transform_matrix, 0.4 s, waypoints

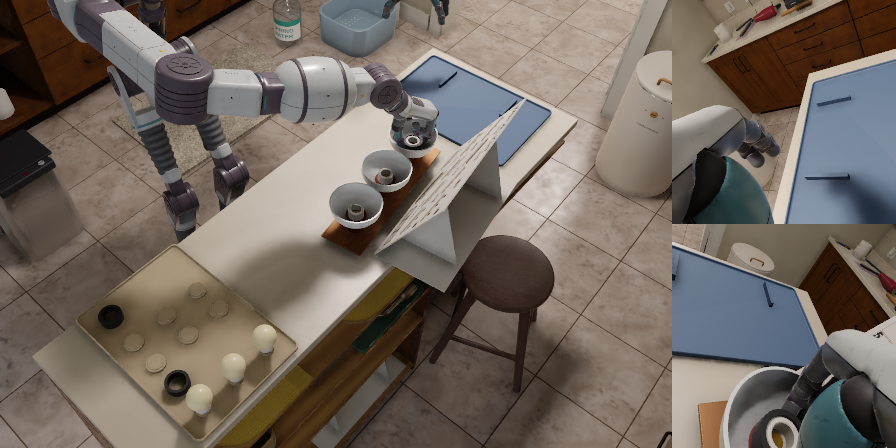R 690 354 91, -1 0 -100, 34 94 0, 28, tips 19 24 153, 22 90 155, 9 54 82. L 383 612 194, 0 0 -100, -71 -71 0, 119, tips 22 22 148, 30 -138 149, 6 -138 150. Camera 1557 -551 1267, -50 38 -78, 60 80 0
right matrix: -0.942 0.336 -0.006 0.690 0.336 0.942 -0.003 0.354 0.004 -0.005 -1.000 0.091; gripper: 0.028; thumb: 0.019 0.024 0.153; index: 0.022 0.090 0.155; middle: 0.009 0.054 0.082
left matrix: 0.709 -0.705 0.002 0.383 -0.705 -0.709 -0.001 0.612 0.002 -0.001 -1.000 0.194; gripper: 0.119; thumb: 0.022 0.022 0.148; index: 0.030 -0.138 0.149; middle: 0.006 -0.138 0.150

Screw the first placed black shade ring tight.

right matrix: -0.637 0.771 -0.008 0.687 0.771 0.637 -0.002 0.355 0.004 -0.008 -1.000 0.091; gripper: 0.012; thumb: 0.022 0.033 0.152; index: 0.023 0.080 0.153; middle: 0.009 0.054 0.080
left matrix: 0.709 -0.705 0.002 0.382 -0.705 -0.709 0.000 0.613 0.002 -0.001 -1.000 0.195; thumb: 0.021 0.022 0.147
